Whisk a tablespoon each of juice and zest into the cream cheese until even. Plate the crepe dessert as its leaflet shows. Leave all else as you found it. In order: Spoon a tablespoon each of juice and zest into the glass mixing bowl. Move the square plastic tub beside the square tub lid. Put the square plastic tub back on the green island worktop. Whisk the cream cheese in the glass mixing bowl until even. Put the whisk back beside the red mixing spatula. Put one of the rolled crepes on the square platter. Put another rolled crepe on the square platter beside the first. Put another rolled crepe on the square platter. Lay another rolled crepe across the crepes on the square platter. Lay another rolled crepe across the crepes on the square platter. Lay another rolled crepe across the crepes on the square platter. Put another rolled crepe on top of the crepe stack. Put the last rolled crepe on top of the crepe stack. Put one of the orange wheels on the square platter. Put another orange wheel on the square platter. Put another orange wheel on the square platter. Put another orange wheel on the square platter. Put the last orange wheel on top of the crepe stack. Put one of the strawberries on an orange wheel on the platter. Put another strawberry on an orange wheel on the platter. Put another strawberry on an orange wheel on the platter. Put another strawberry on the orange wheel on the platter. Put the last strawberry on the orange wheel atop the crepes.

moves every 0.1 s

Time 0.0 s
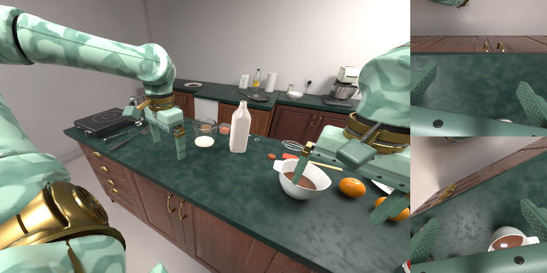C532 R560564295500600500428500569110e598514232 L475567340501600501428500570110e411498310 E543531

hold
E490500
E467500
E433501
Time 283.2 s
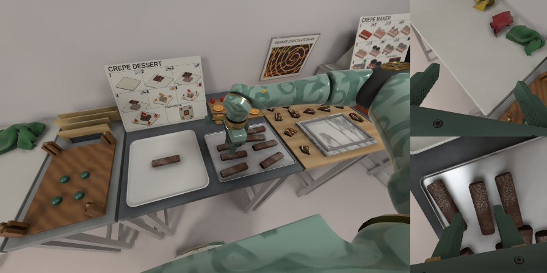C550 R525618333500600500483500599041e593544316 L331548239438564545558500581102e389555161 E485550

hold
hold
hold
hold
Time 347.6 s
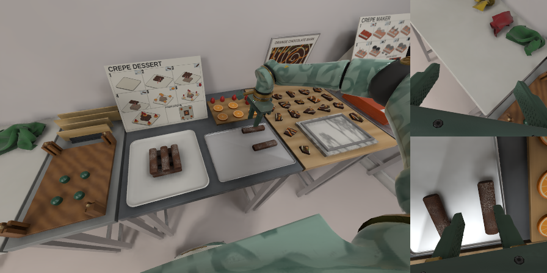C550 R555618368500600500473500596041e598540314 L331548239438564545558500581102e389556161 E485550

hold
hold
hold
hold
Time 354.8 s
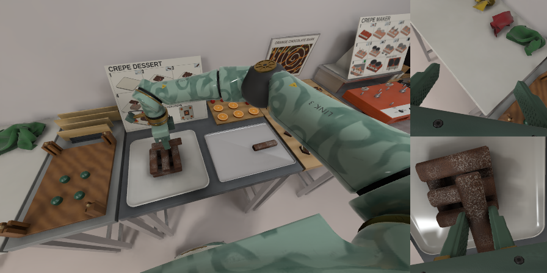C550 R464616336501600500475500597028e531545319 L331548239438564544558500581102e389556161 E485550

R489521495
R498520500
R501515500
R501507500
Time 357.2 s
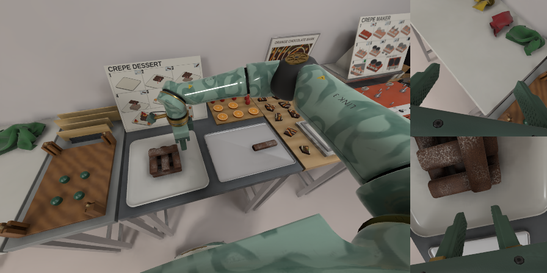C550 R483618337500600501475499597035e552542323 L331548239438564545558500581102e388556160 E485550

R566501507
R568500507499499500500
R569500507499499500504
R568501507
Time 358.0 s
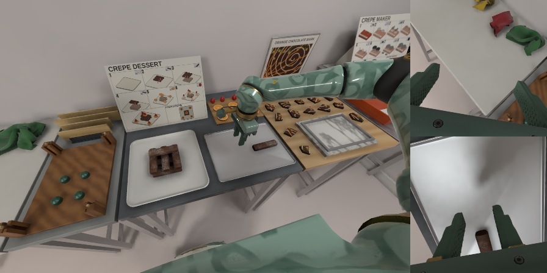C550 R538618343499600500474499597039e600538312 L331548239438564545558500581102e389556161 E485550

R564501507500500499503
R553500505
R539500504500499500500
R521500502
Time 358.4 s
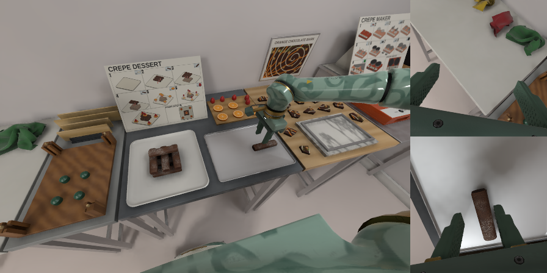C550 R560618345499600501473499596042e614538302 L331548239438564545558500581102e388556161 E485550

hold
hold
hold
hold
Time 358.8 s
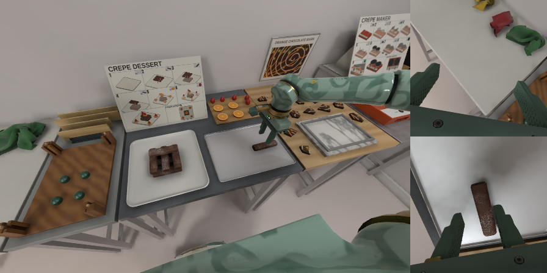C550 R562618345499600500473499596042e615538301 L331548239438564545558500581102e389556161 E485550

hold
hold
hold
hold
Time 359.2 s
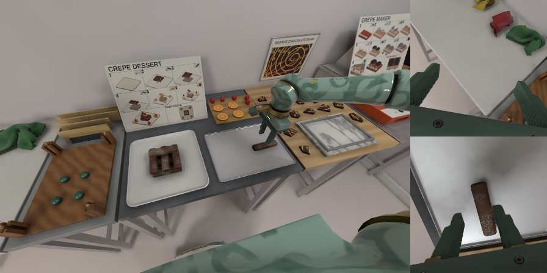C550 R562618345499600500473499596042e615538301 L331548239438564545558500581102e389556161 E485550

hold
hold
hold
hold
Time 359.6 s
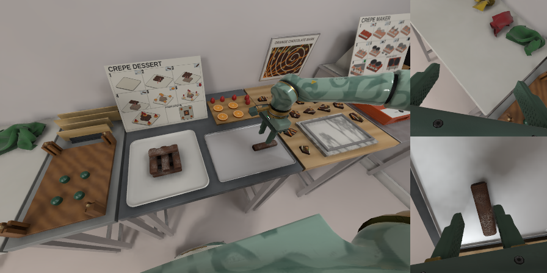C550 R562618345499600500473499596042e614538301 L331548239438564545558500581102e389556161 E485550

hold
hold
hold
hold
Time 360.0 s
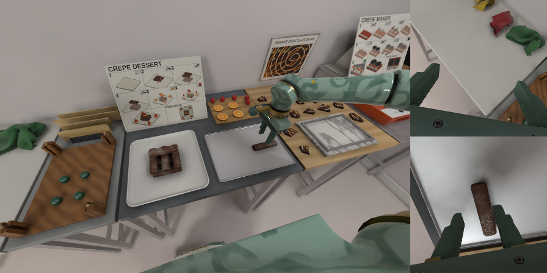C550 R562618345499600500473499596042e614538301 L331548239438564545558500581102e389556161 E485550

hold
hold
hold
hold
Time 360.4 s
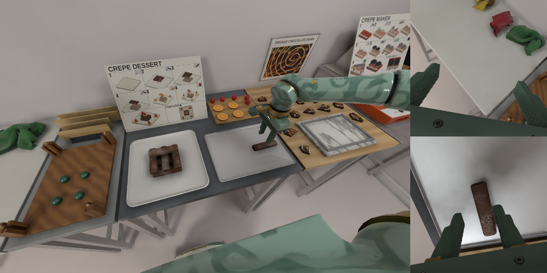C550 R562618345499600500473499596042e615538301 L331548239438564545558500581102e389556161 E485550

hold
hold
hold
hold
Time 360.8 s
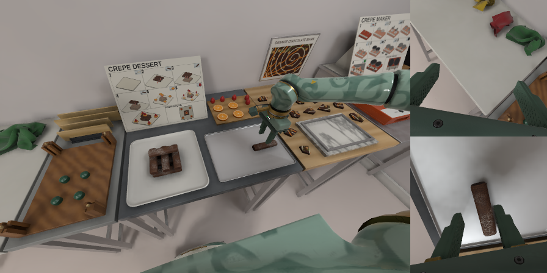C550 R562618345499600500473499596042e615538301 L331548239438564545558500581102e389556161 E485550

hold
hold
hold
hold
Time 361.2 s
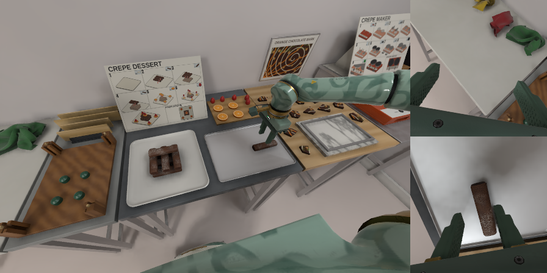C550 R562618345499600500473499596042e615538301 L331548239438564545558500581102e389556161 E485550

hold
hold
hold
hold
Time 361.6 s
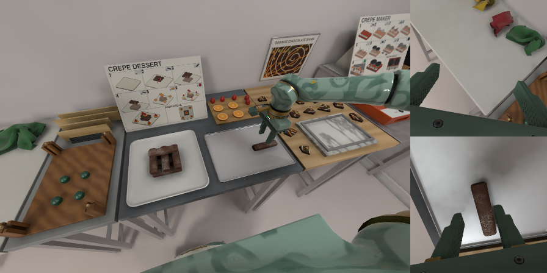C550 R562618345499600500473499596042e615538301 L331548239438564545558500581102e389556161 E485550

hold
hold
hold
hold
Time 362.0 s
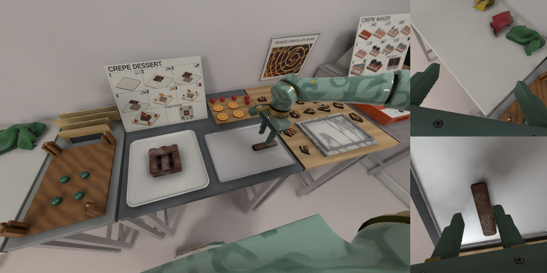C550 R562618345499600500473499596042e615538301 L331548239438564545558500581102e389556161 E485550

R506508503
R512517506499500499500
R516525508
R515528507
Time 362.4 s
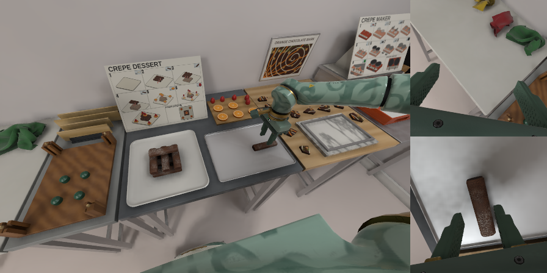C550 R566624347500600499473501596042e614541301 L331548239438564545558500581102e389556161 E485550

R511527505
R505523502
R501518500
R500513499
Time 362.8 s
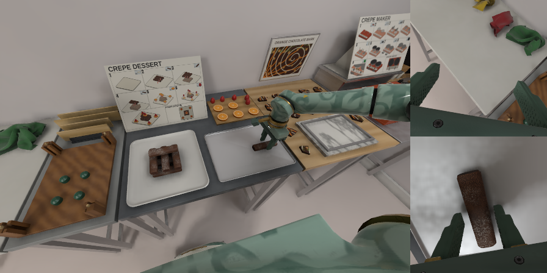C550 R569634349500600499473501596042e613545302 L331548239438564545558500581102e389556161 E485550

R500507500
hold
R500500500
R500500499500500499497
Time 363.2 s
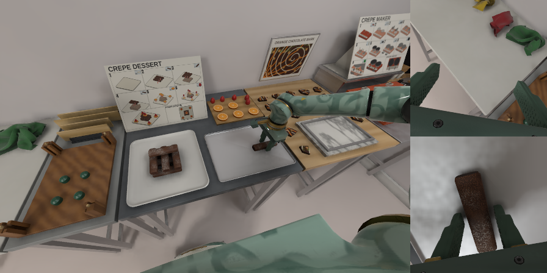C550 R569637349500600499473501596042e612546303 L331548239438564545558500581102e389556161 E485550

hold
R500499500
R500499500500500500497
hold
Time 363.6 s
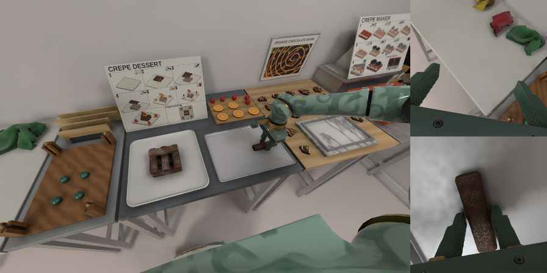C550 R569637349501600499473501596036e612546303 L331548239438564545558500581102e389556161 E485550

R500500500500500501497
hold
R501500500500500500497
hold
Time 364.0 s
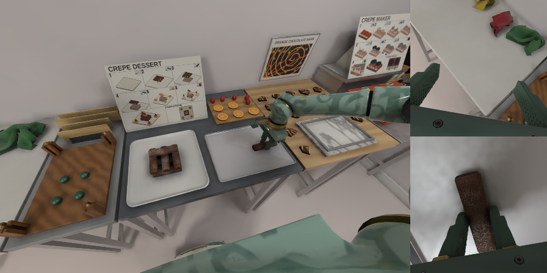C550 R569637349500600499473501596030e612546303 L331548239438564545558500581102e389556161 E485550

R500499499500500500497
hold
hold
R500498500
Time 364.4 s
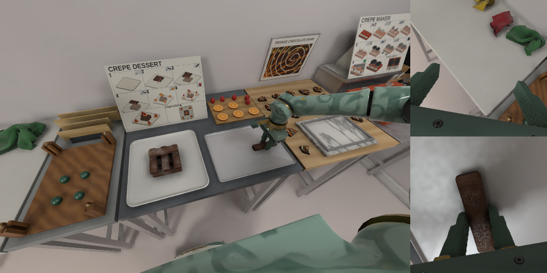C550 R569637348500600499473501596028e612546303 L331548239438564545558500581102e389556161 E485550

R500490500
R500481500
R500476501
R500478500
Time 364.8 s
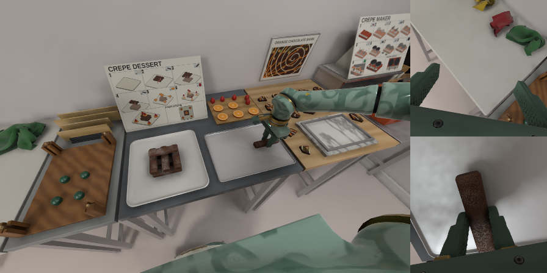C550 R569630349500600500473500596028e614543301 L331548239438564545558500581102e389556161 E485550

R500486500
R500494500
hold
hold
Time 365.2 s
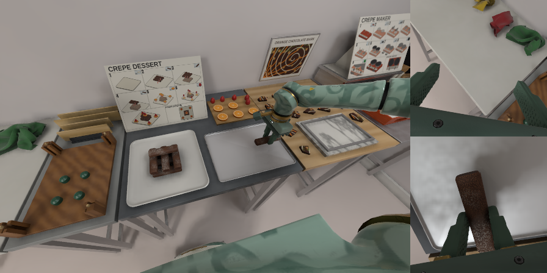C550 R569626349500600499473501596028e614542301 L331548239438564545558500581102e389556161 E485550

hold
hold
hold
hold
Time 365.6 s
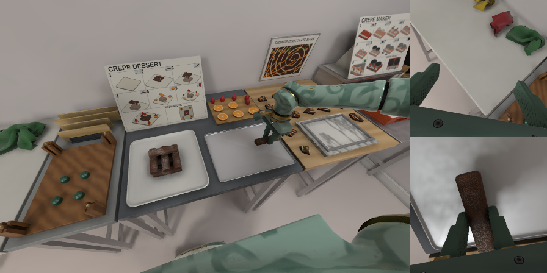C550 R569627349500600499473501596028e614542301 L331548239438564545558500581102e389556161 E485550

hold
hold
hold
hold
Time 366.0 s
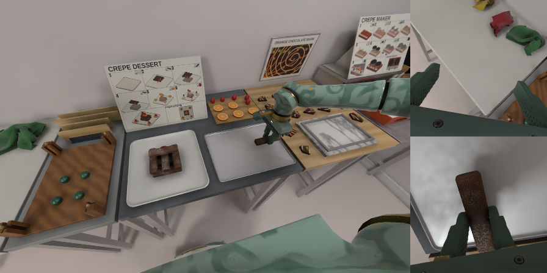C550 R569627349500600499473501596028e614542301 L331548239438564545558500581102e389556161 E485550

hold
R488498497
R473497493
R457495489
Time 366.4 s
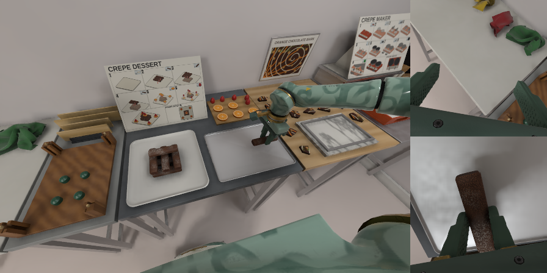C550 R564626348500600499473501596028e612542303 L331548239438564545558500581102e388556161 E485550

R446494486
R440493485
R439493484e464498524
R438492484501500500500e459497524
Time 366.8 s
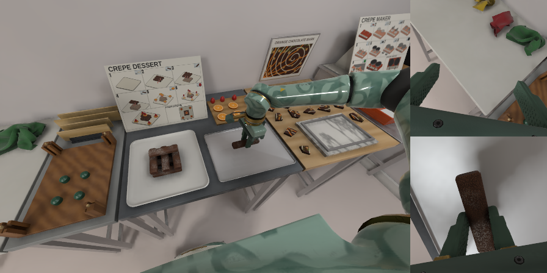C550 R540624342501600499473501596028e600542312 L331548239438564545558500581102e389556161 E485550

R437492484e454498523
R438493484
R439493485500501501500
R439493485
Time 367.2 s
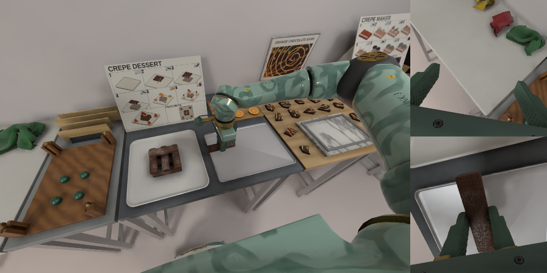C550 R514620335501600500474500597028e581541321 L331548239438564544558500581102e389555161 E485550

R439493485
R438493484
R439493484
R439493484
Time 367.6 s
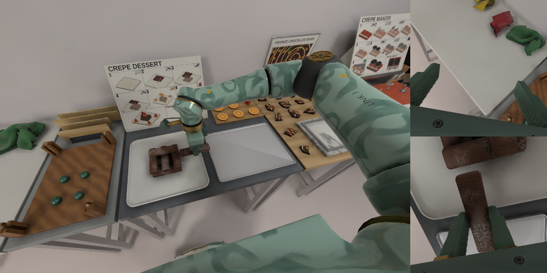C550 R488618329501600500474500597028e558542324 L331548239438564544558500581102e389555161 E485550

R439493485
R445498486501501500500
R455505489
R472514493
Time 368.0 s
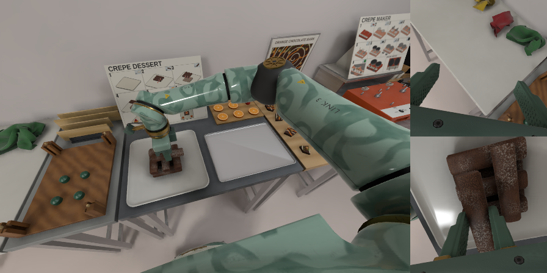C550 R465617323501600500475500597028e535544320 L331548239438564544558500581102e389555161 E485550

R488520498500500501500
R498521500
R501515501
R501508500
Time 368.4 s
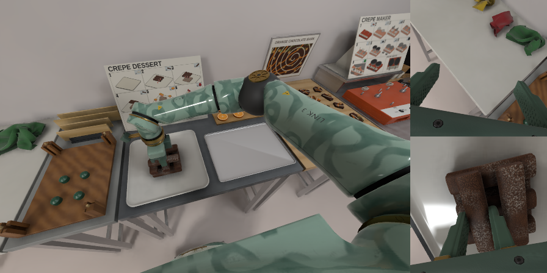C550 R462625323501600500475500597028e531549318 L331548239438564545558500581102e389555160 E485550

R500502500500500500504
hold
hold
R501500500
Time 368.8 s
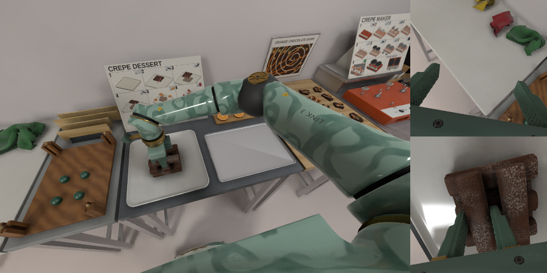C550 R462625323501600500475500597032e531549318 L331548239438564545558500581102e389555161 E485550

hold
hold
hold
hold
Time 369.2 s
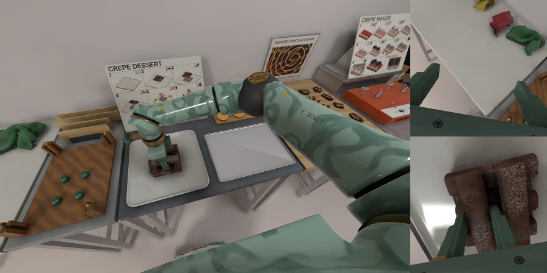C550 R462626323501600500475500597032e531549318 L331548239438564545558500581102e389555161 E485550

hold
hold
R501486500
R505474502500499500504
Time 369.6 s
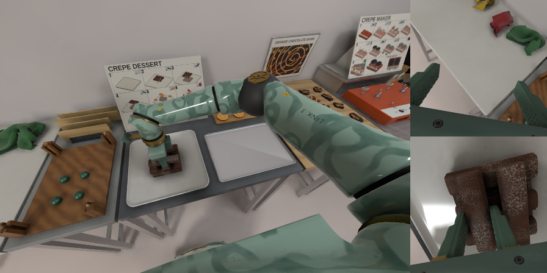C550 R462624323501600500475500597032e531548318 L331548239438564545558500581102e389555160 E485550

R525477510500497500500
R547488520500495500504
R561496526500494501500
R564499526500494500504
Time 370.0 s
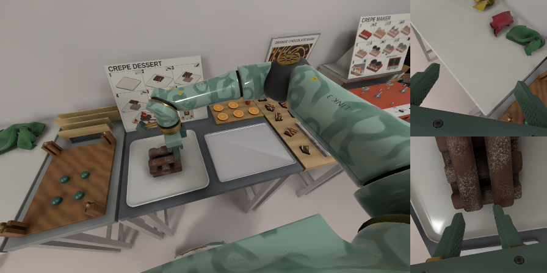C550 R475617328500600500470500596040e548542323 L331548239438564545558500581102e389555161 E485550

R565501525500494500500
R564500525500494500504
R564500526499494499500
R564500527499494499505
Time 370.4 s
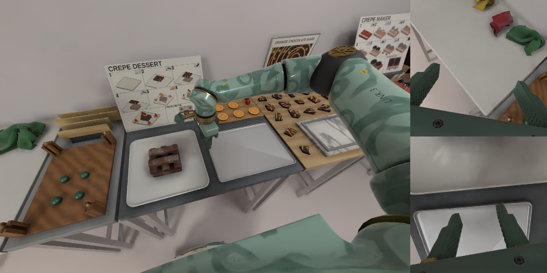C550 R505617340499600501461499592048e572539323 L331548239438564545558500581102e389556161 E485550

R563501526500494500500
R563500526500494500504
R563501525500494499500
R563500526500493499504
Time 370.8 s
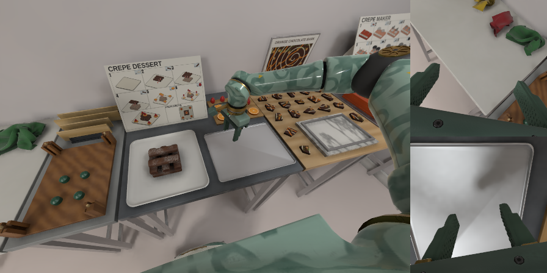C550 R531618351499600500453499588057e591538317 L331548239438564545558500581102e389555161 E485550

R563500526500493500500
R563500526500494500504
R562501525500494500500
R562500526500494499504
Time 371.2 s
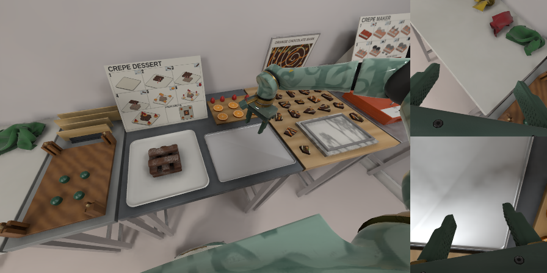C550 R557618361499600500445499583065e603538310 L331548239438564545558500581102e389555161 E485550

R562500526500494499500
R560500525500494500500
R549500520501495500500
R537500515501496499500
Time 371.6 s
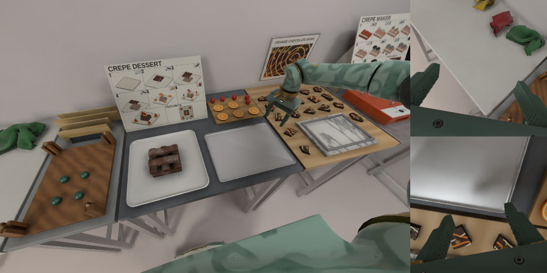C550 R582618371499600500438499579069e607539307 L331548239438564545558500581102e388555161 E485550

R519500508
R507499503500499499503
hold
R499499500500500500500
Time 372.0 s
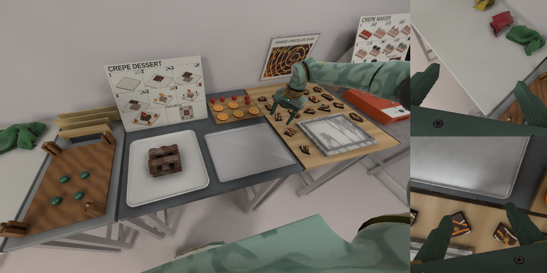C550 R587618373500600500437500577072e607540307 L331548239438564545558500581102e389555161 E485550

R499500500
hold
hold
hold
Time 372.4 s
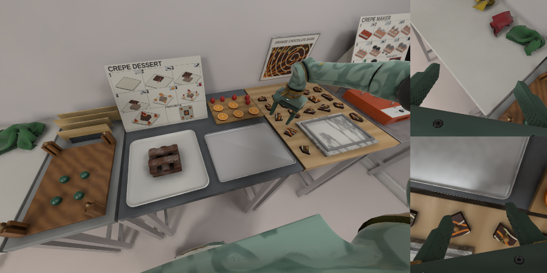C550 R587618373500600500437500577072e607540307 L331548239438564545558500581102e389555161 E485550

hold
hold
hold
B500500501
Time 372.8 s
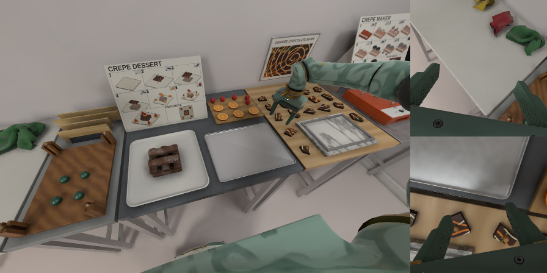C550 R587618373500600500437500577072e607540307 L331548239438564545558500581102e389555161 E485550

B501500509
B502500525
B503501542
B504502556
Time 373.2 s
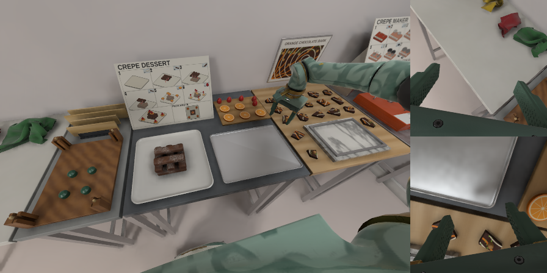C550 R586618373499600500437499577072e607540307 L331548239438564544558500581102e388555160 E485550

B505502566
B505501568
B505501565
B505501559
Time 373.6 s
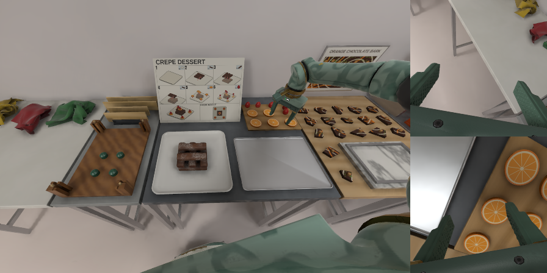C550 R586618373500600500437500577072e607540307 L331548239438564545558500581102e389555161 E485550

B504501547
B502501530
hold
hold
